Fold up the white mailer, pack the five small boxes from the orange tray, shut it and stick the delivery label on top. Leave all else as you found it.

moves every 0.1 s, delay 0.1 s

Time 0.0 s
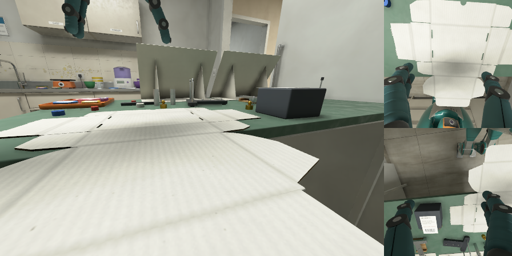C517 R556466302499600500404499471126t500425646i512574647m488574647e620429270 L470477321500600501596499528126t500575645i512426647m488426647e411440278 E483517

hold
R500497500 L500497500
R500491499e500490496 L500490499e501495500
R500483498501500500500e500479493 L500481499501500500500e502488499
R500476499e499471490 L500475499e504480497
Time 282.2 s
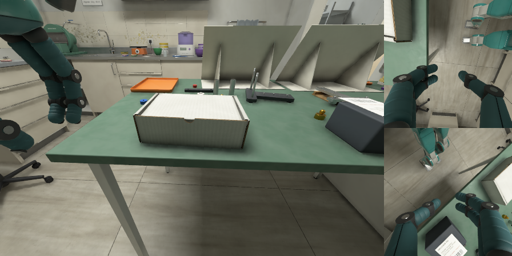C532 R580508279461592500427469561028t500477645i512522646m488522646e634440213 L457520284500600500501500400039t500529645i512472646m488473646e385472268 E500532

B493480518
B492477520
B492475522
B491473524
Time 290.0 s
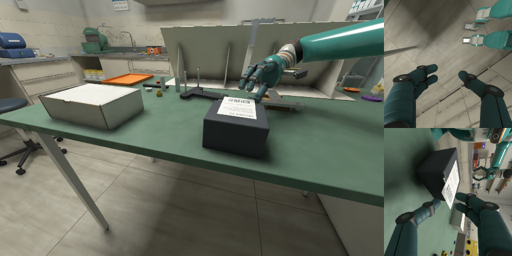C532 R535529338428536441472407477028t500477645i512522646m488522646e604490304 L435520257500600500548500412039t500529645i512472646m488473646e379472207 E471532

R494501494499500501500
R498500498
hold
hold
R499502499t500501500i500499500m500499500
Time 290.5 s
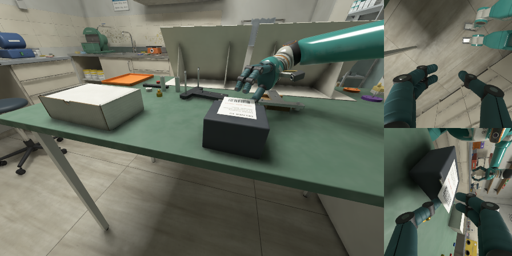C532 R532529336428535441473406478028t500477645i512522646m488522646e604491303 L435520257500600500548500412039t500529645i512472646m488473646e379472207 E471532

R497503498t500504499i500497499m500497499
Rt500504500i500495500m500495500
R499501500t500504500
Rt500503501i500496501
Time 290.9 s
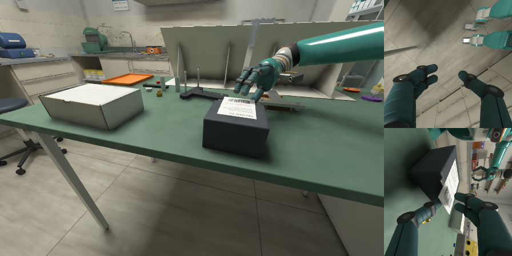C532 R532530335428535441473406478022t500480645i512519646m488519646e604492303 L435520257500600500548500412039t500529645i512472646m488473646e379472207 E471532

Rt500504500i500496500m500496500
Rt500504500i500495500m500496500
Rt500505500i500495500m500496500
Rt500504500i500495500m500496500
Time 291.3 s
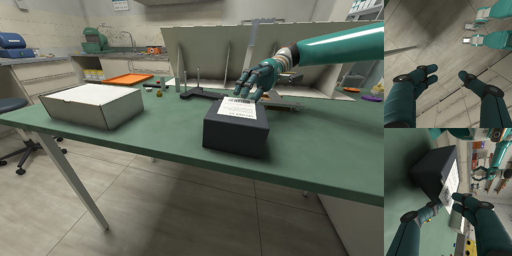C532 R532530335428535441473406478013t500485645i512514647m488515646e604492303 L435520257500600500548500412039t500529645i512472646m488473646e379472207 E471532

Rt500504500i500495500m500496500
Rt500505500i500495500m500496500
Ri500495500m500495500
Rt500504500i500495500m500495500
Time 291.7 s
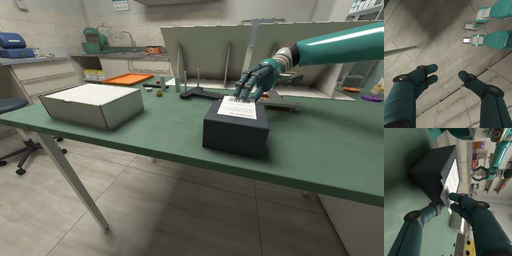C532 R532530335428535441473406478004t500489645i512510647m488511646e604492303 L435520257500600500548500412039t500529645i512472646m488473646e379472207 E471532

Rt500504500i500496500m500495500
Rt500501500i500499500m500499500
Rt500504498i500496498m500497498
Rt500507496i500494497m500495497
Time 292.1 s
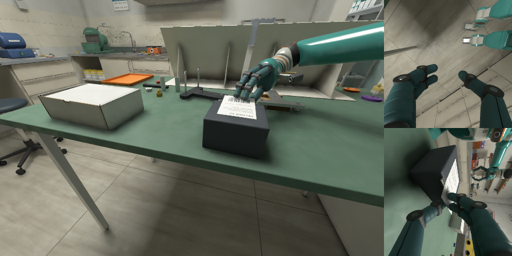C532 R532530336428535441473406478000t500491646i512507648m488508647e604492303 L435520257500600500548500412039t500529645i512472646m488473646e379472207 E471532

Rt500509496i500493497m500494497
Rt500508496
Ri500493497m500493498
R501499500
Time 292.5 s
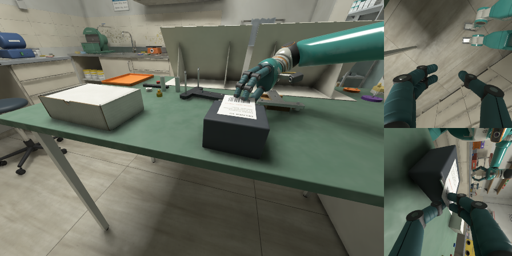C532 R532530335428535441473406478000t500492645i512506647m488508646e604492303 L435520257500600500548500412039t500529645i512472646m488473646e379472207 E471532

R501493501t500508497
R501487502
R501484503m500494497
R502483504m500494497
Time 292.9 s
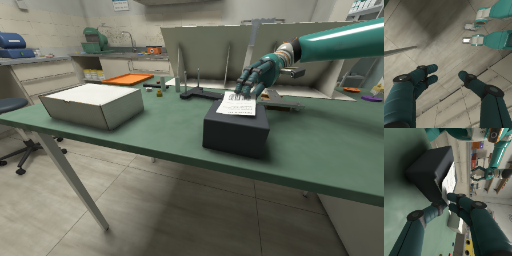C532 R532526336428535441473406477000t500493645i512505646m488507647e605491303 L435520257500600500548500412039t500529645i512472646m488473646e379472208 E471532

R502482506503500499500
R503479509506500498500
R503477511507500498500e501481504
R504477512508500497500
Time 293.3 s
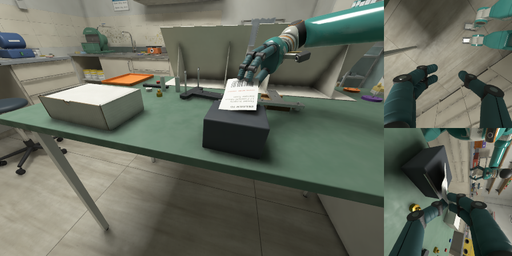C532 R533518339428540443471408472000t500493645i512506647m488507646e606486304 L435520257500600500548500412039t500529645i512472646m488473646e379472207 E471532

R504475511507500497500
R503473509506500498500
R502472508506500499500
R502474506505500499500
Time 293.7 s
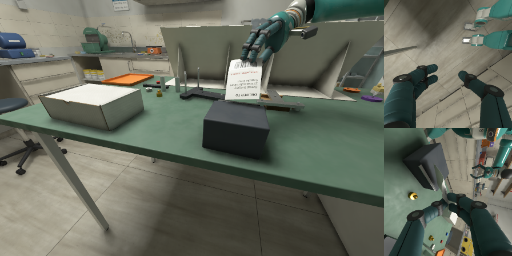C532 R535507344430548448468413463000t500493645i512506647m488507646e606478305 L435520257500600500548500412039t500529645i512472646m488473646e380472207 E471532

R501484503
hold
hold
hold
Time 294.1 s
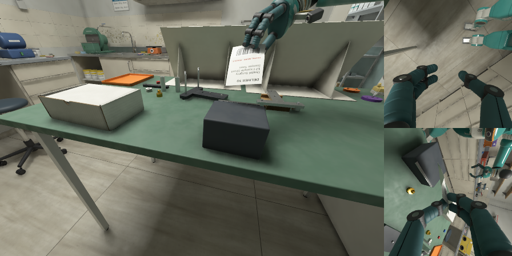C532 R535501345430551449467415460000t500493645i512506647m488507646e606475306 L435520257500600500548500412039t500529645i512472646m488473646e380472207 E471532

R490500496500503500500 L497499505501501499500
R478500493500507500500 L494497512502502498500
R469499490501510501500e512494492 L490496518502502497500
R464499488501513501500 L488496523503503496500
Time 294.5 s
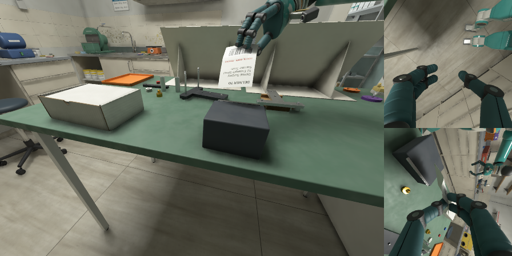C532 R528501343427551454465415462000t500493645i512506647m488507646e608475304 L433519260502600501547500412039t500529645i512472646m488473646e379472207 E471532

R461499487501514501500 L487495526503504495500
R460499487502514501500 L486494528503504495500
R460499487502514501500 L485494529504504495500
R461499487501514502500 L485494529504504496500
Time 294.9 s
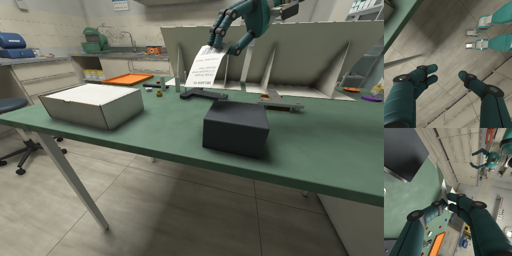C532 R511501338419551471458415468000t500493645i512506647m488507646e612473301 L427516272510599505542500409039t500529645i512472646m488473646e380472208 E471532

R461499487501514502500e498494502 L485495528504504496500
R460499487501514501500e494491505 L485494529504504495500
R460498487501514501500e490491508 L485494529504504495500
R461498487501513502500e487490510 L486494528505504496500
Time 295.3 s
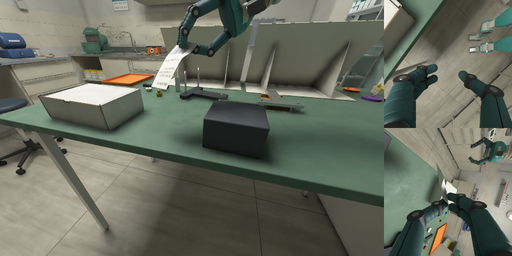C532 R494500333414550490453415476000t500493645i512506647m488507646e611470302 L421514285517598509536502407039t500529645i512472646m488473646e381473212 E471532

R465499488501512502500e484487511 L488496525504504496500
R469498490501511502500e482482511 L488495522503503496500
R471498489501509501500 L489496521503503497500
R471500488500508500500 L489498520503503497500
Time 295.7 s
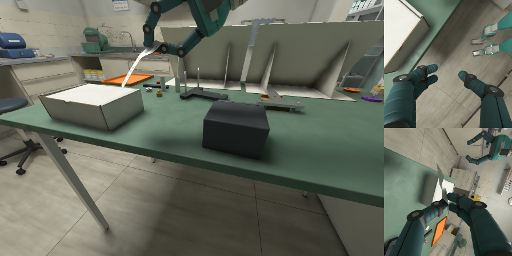C532 R478500328413549506451415483000t500493645i512506647m488507646e604465307 L415512296525596513531505405039t500529645i512472646m488473646e383474217 E471532

R472500489500509500500 L490496520503503497500
R470500490501510501500 L489495521503503497500
R465499490501512501500 L489495523503503496500
R464499490501512501500 L489496522503503496500
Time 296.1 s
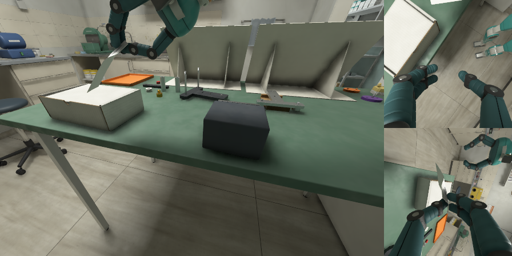C532 R467500325414548517450414488000t500493645i512506647m488507646e593468313 L412510304529594515527507404039t500529645i512472646m488473646e387474223 E471532

R469498492501511501500 L491496517503502497500
R479499494501508501500 L494498511502501499500
R491499497 L498499505
hold
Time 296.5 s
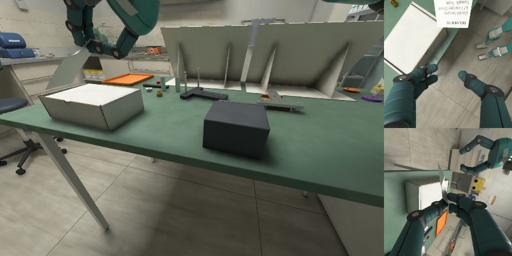C532 R454499321417546531450414495000t500493645i512506647m488507646e577479317 L408509311535592517524509403039t500529645i512472646m488473646e390473228 E471532

L500500500500500500500
hold
hold
E507500
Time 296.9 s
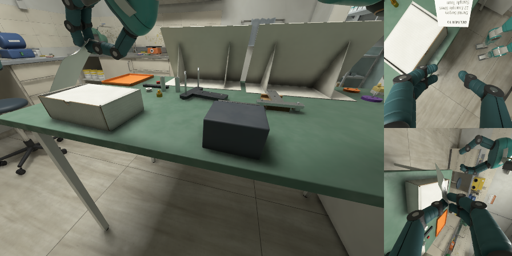C532 R454499321417546531450414495000t500493645i512506647m488507646e576480317 L408509312535592517524509403039t500529645i512472646m488473646e390473229 E471532

R500500500 E530500
E561500
E587500
E596500
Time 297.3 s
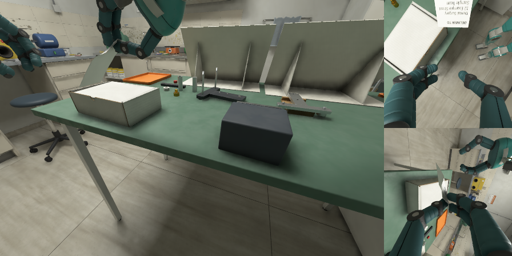C532 R469499327423546544450414503000t500493645i512506647m488507646e589480304 L422509325537592512508509401039t500529645i512472646m488473646e392473246 E480532

E582500
E552500
hold
hold
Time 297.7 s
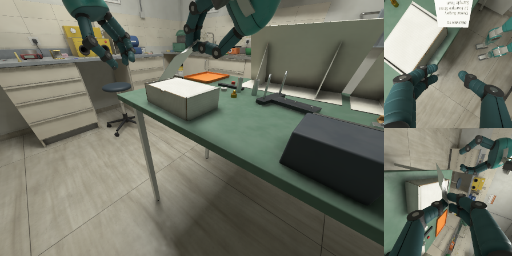C532 R501499332440546565453414518000t500493645i512506647m488507646e609480273 L456509344538592500477509403039t500529645i512472646m488473646e403473278 E498532

hold
hold
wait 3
B501502498
B502505496
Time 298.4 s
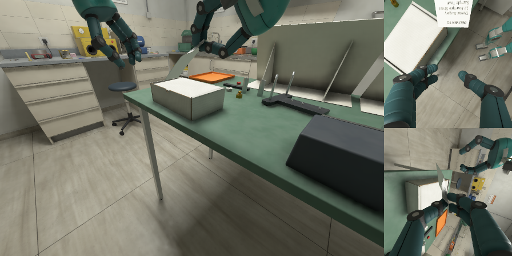C532 R505499331442546567454414520000t500493645i512506647m488507646e611480269 L460509345538592498474509404039t500529645i512472646m488473646e405473281 E500532

B503508493
B504512490
B505515486
B506518484
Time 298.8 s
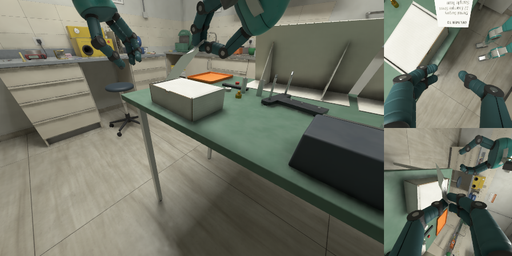C532 R505499331442546567454414520000t500493645i512506647m488507646e611480270 L460509345538592498474509404039t500529645i512472646m488473646e405473280 E500532

B508521482
B509524479
B510526477
B510529475
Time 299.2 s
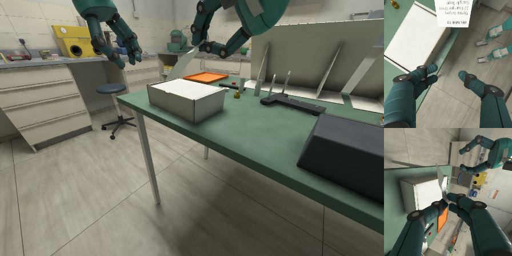C532 R505499331442546567454414520000t500493645i512506647m488507646e611480270 L460509345538592498474509404039t500529645i512472646m488473646e406473279 E500532

B511531473
B512532471
B513534470
B514536468
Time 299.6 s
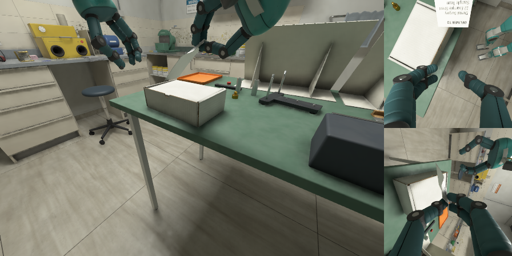C532 R505499331442546567454414519000t500493645i512506647m488507646e611480269 L460509345538592498474509404039t500529645i512472646m488473646e405473281 E500532

B514537467
B514537467
B514538467
B515538466
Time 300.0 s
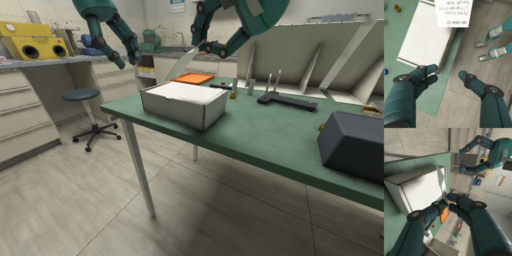C532 R505499331442546567454414520000t500493645i512506647m488507646e612480270 L460509345538592498474509404039t500529645i512472646m488473646e406473279 E500532

B515538466
B515538466
B514538467
B513536468
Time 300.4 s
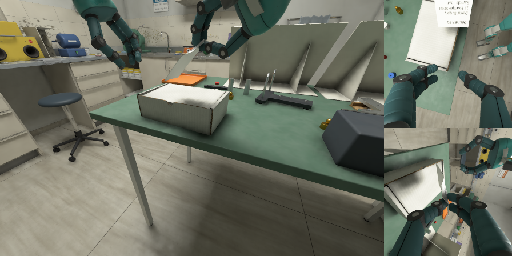C532 R505499331442546567454414520000t500493645i512506647m488507646e612480270 L460509345538592498474509404039t500529645i512472646m488473646e406473279 E500532

B513535469
B513534470
B512532472
B511530474
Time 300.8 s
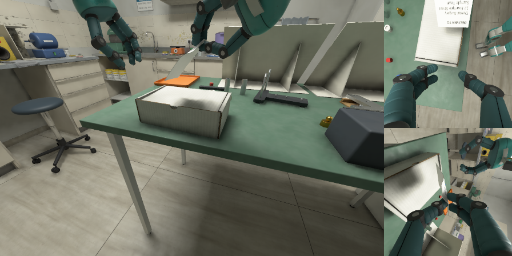C532 R505499331442546567454414520000t500493645i512506647m488507646e612480270 L460509345538592498474509404039t500529645i512472646m488473646e406473279 E500532

B510528475
B510526477
B509523480
B507520482
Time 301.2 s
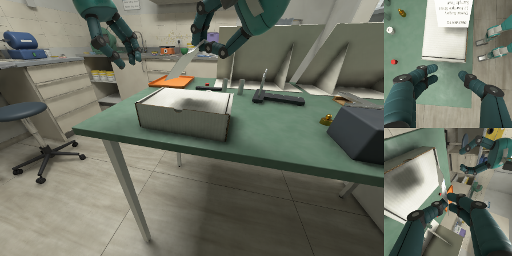C532 R505499331442546567454414520000t500493645i512506647m488507646e611480270 L460509345538592498474509404039t500529645i512472646m488473646e406473280 E500532

B506517485
B505514488
B504511490
B503508493
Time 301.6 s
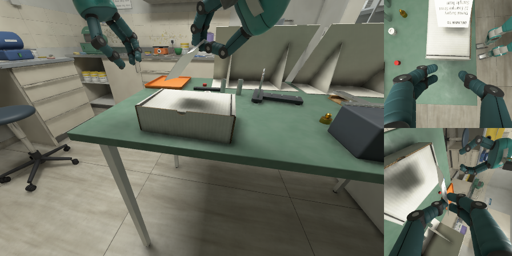C532 R505499331442546567454414520000t500493645i512506647m488507646e611480270 L460509345538592498474509404039t500529645i512472646m488473646e405473280 E500532

B501504496
hold
hold
hold
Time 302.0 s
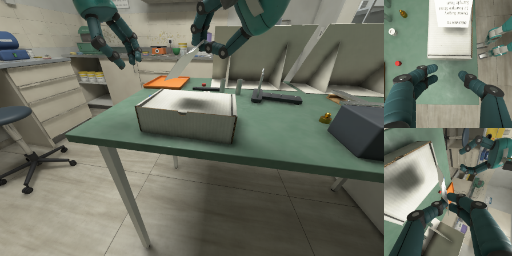C532 R505499331442546567454414520000t500493645i512506647m488507646e611480269 L460509345538592498474509404039t500529645i512472646m488473646e405473281 E500532

hold
hold
hold
hold
R497509504 L510503498
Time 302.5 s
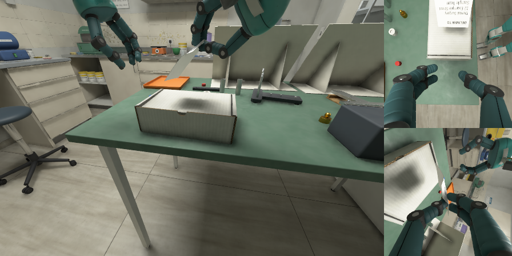C532 R505499331442546567454414520000t500493645i512506647m488507646e611480269 L460509345538592498474509404039t500529645i512472646m488473646e405473281 E500532

R493518507500499501500 L520506497500499500500
R493521508 L524508497
R495519506501499501500 L524507497500499500500
R497516503 L524507495
